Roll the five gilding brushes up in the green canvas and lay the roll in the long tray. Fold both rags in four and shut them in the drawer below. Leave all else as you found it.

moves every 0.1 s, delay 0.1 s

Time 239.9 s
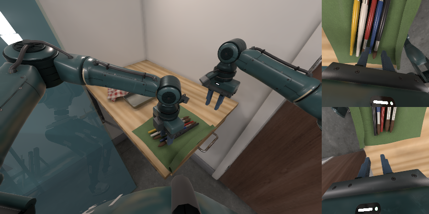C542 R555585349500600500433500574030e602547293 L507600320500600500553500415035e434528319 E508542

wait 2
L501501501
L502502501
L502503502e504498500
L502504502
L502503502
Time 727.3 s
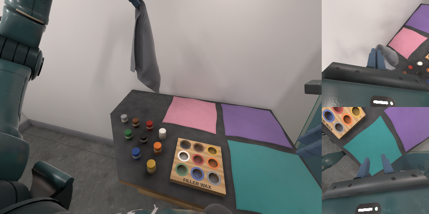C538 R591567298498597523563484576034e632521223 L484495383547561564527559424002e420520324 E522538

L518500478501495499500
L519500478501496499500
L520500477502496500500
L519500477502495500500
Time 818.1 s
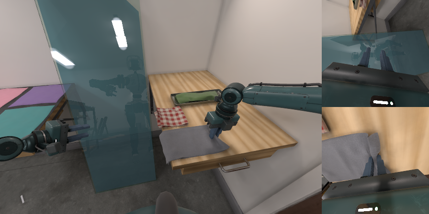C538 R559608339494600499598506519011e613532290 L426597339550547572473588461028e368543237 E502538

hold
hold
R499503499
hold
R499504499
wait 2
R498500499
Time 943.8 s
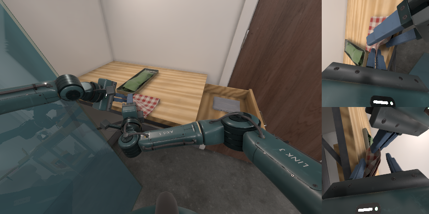C538 R471577362482500598500400500059e554562307 L465576365552559561478579443004e381537280 E502538

hold
hold
R499500499
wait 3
R501500501500501500500
R503500503500502500500
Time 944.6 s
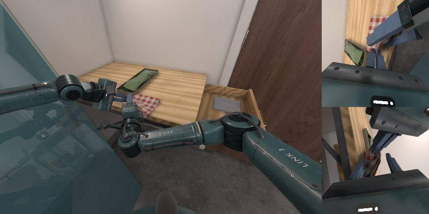C538 R470577362482500598500400500059e553562307 L465576365552559561478579443004e381537280 E502538

R505499505500504500500
R507499505499505500500
R508499503499506500500
R509499501500506500497
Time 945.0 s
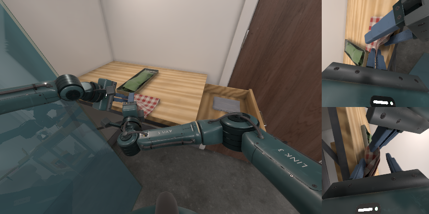C538 R473576364488501599500400501059e553562307 L465576365552559561478579443004e381537280 E502538

R509499500500506500500
R509499499500507500500e496499500
R509498498500506500500e497497501
R509497497500505500500
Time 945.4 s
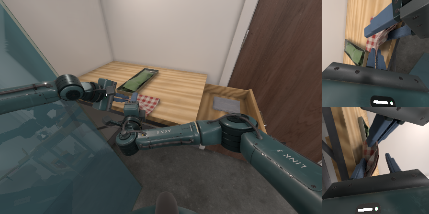C538 R476576364497501600500400501056e552562307 L465576365552559561478579443004e381537280 E502538

R509497497500504500500
R508498497500504500497
R507498498500503500500
R505498498500502500497
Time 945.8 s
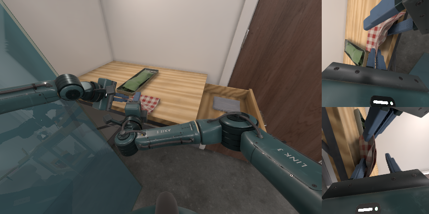C538 R480575363502501600500400501056e552562307 L465576365552559561478579443004e381537280 E502538

R503499499
hold
hold
hold
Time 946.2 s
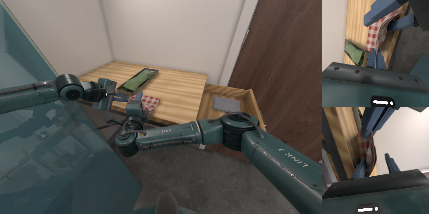C538 R481574362504500600500400500053e553562307 L465576365552559561478579443004e381537280 E502538

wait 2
R501499500
R502498499501501500497
R504497499
R504497498500500500496
R505497498500500500500
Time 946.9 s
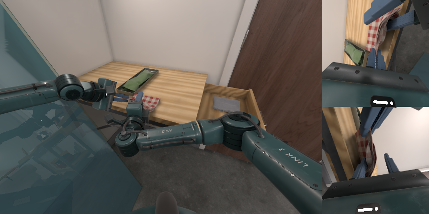C538 R482573361505500600500400500049e554561307 L465576365552559561478579443004e381537280 E502538

R506497499
R505496499
R505496498500500500497
R504497498
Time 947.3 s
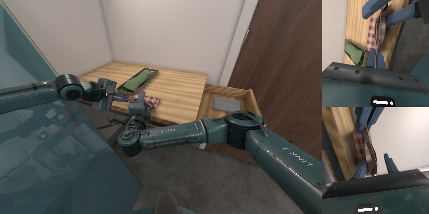C538 R485572361505500600500400500046e556561308 L465576365552559561478579443004e381537280 E502538

R503498499
hold
hold
hold
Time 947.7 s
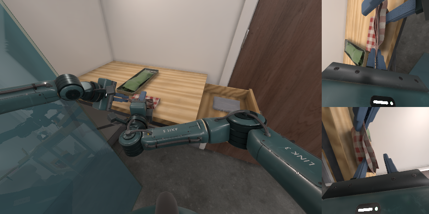C538 R485571361505500600500400500046e557560308 L465576365552559561478579443004e381537280 E502538

hold
R501500500497500501500
R501500501494500503500
R502500502491500504500
R502501502488499505500
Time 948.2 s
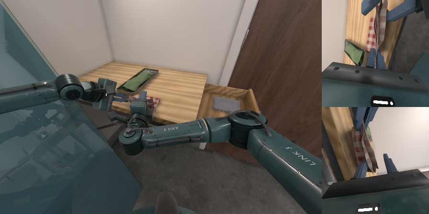C538 R486571361505506600503400505046e558561308 L465576365552559561478579443004e381537280 E502538

R502501502486499505500
R503501502486500505500
R503502502486500506500e504497501
R502502502486500506500
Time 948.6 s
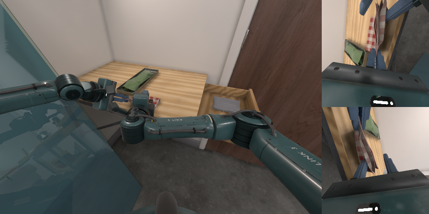C538 R487572362503525597510404525046e560560308 L465576365552559561478579443004e381537280 E502538

R502502502486500505500
R502502502486500505497
R502502502486500505500
R502502502487500506500
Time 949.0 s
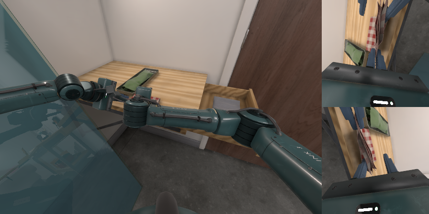C538 R487572362500545590517412544043e561560308 L465575365552559561478579443004e381537280 E502538

R502503502486500506500
R502503502486500505500
R502503502486500505500
R501503501486500506496
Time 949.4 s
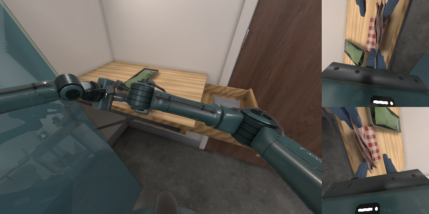C538 R488573363496562579524424561043e562560308 L465575365552559561478579443004e381537280 E502538

R501504501486500506500
R501503501487500505500
R501502501490500504500
R501501500493500503500
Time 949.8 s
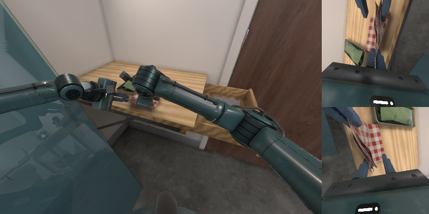C538 R489575364491575565529439574039e561560308 L465576365552559561478579443004e381537280 E502538

R500501500496500502500
R500501500
hold
hold
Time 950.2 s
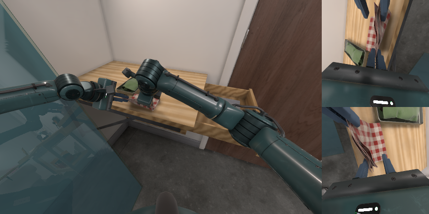C538 R489575364489578561531444577039e561560308 L465576365552559561478579443004e381537280 E502538

hold
R500500500500500500495
R500501499
R499502498500500499493
R499503497500500499493
R498503497500500499493
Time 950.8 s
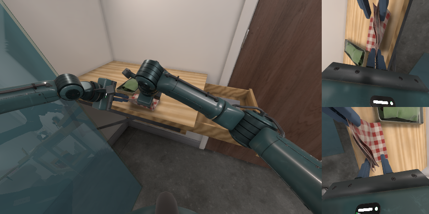C538 R489576363489578561530444577027e561561308 L465576365552559561478579443004e381537280 E502538

R499504496499500500493
R499504496499500500493
R499503496500500500493
R498502497500500500494
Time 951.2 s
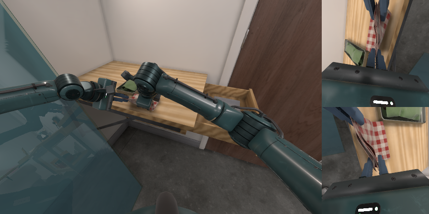C538 R488577362489579561530444577013e561561308 L465576365552559561478579443004e381537280 E502538

R499502498500500500495
hold
R500500500500500500497
R500500500
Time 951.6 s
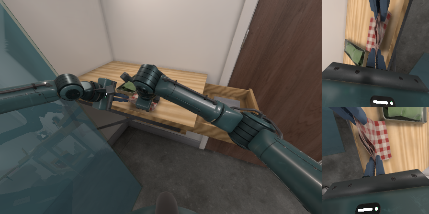C538 R488578361489579561530444577005e561562308 L465576365552559561478579443004e381537280 E502538

hold
hold
hold
R500500500500500500504
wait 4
R500497501 L500498502497500501500
R501493502501500500500 L501496504494500503500e506491508
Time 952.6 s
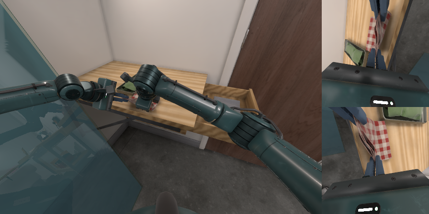C538 R488578361489579561530444577004e561562308 L465576365552560561478578442004e382537281 E502538

R502489503 L503492507491500504500e511485513
R502488504502500499500e501491503 L504491508489500505500e514486518
R502487505 L503490509487500506500
R502485505501500500500 L503489509487500506500
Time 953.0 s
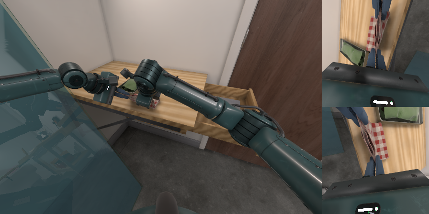C538 R488574362490578562530443576004e561559308 L465573368549569553474570434004e386532285 E502538

R503485506498500501500 L505487510488499505500
R504483508495500502500 L506485511490499505500
R505482510492499503500 L506484512491498506500
R506482511490499503500 L506483513490498506500
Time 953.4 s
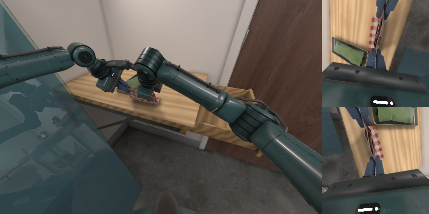C538 R490567365489580559531446579004e560554309 L468567373542582539469554422004e397526295 E502538

R506483511490499503500 L507482513490498505500
R506482510490499503500 L507482511491498505500
R509481509491497503500 L509482507492496505500
R511481507492495503500 L510481504493494504500
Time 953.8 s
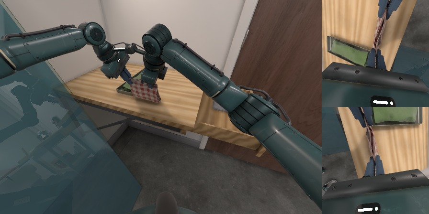C538 R493559370484587546531460586004e558547310 L470559377534589529468540414004e409521302 E502538

R513483505494494502500 L511482502494493504500e525483507
R514484504494493502500 L512484500495492503500
R517488499495492501500 L516489494496492503500
R519492495497492501500 L517493488497491502500
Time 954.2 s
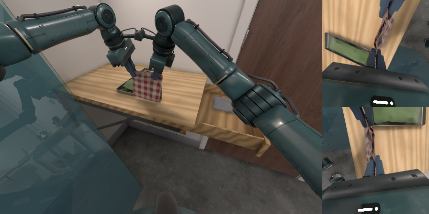C538 R498552372477590536524469592004e560542311 L475552378527593524476531408004e418515305 E502538

R520494492498492500500 L519494485498491502500
R520496492498491500500 L519495485498491501500
R520497491498492500500 L519498485498493500500
R520499490499494500500e524501497 L518499484499494500500
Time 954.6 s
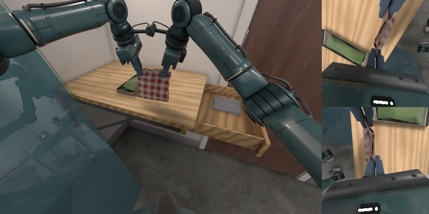C538 R507550369473591531513472595004e567544310 L483550372522594524488527405004e421512305 E502538

R520500488500494500500e526499497 L519499483500494500500
R520500488500494500500e526502495 L519500484500494500500
R515501491499495500500e519501496 L515500488500496500500e506492498
R511501494499497500500e514498497 L510500491500497500500
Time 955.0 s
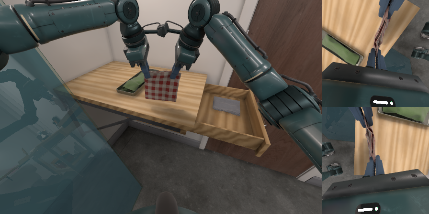C538 R515550364470591528505472596004e577544309 L491550365520594526495527404004e423508304 E502538

R506499496 L506500495
R502500498500499500500
hold
hold
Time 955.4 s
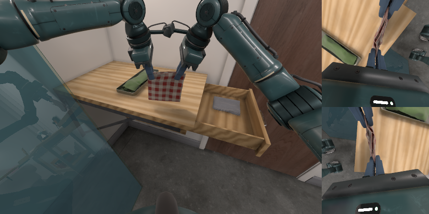C538 R517550363470591527502472596004e580543308 L493550363520594526497527404004e424507304 E502538

hold
hold
hold
hold
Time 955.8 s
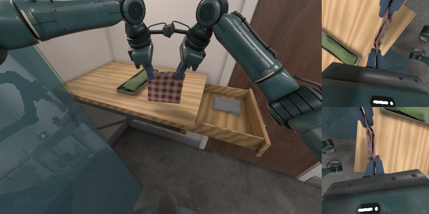C538 R517550363470591527503472596004e580543308 L493550364520594526497527404004e424507304 E502538

hold
hold
hold
hold
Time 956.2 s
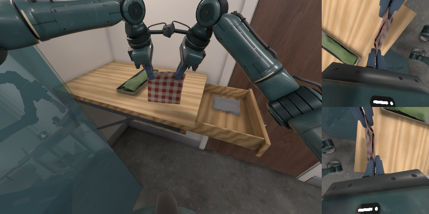C538 R517550363470591527503472596004e580543308 L493550364520594526497527404004e424507304 E502538

hold
hold
hold
hold
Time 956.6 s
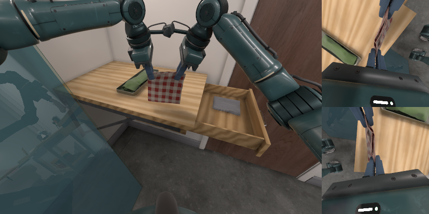C538 R517550363470591527503472596004e580543308 L493550364520594526497527404004e424507304 E502538

hold
hold
hold
B502498497
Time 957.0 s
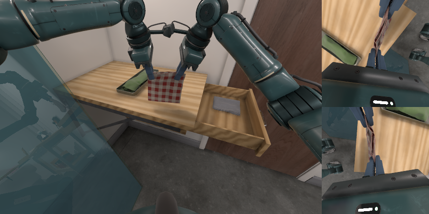C538 R517550363470591527503472596004e580543308 L493550364520594526497527404004e424507304 E502538

B507493490
B515486479
B523478467
B530472458
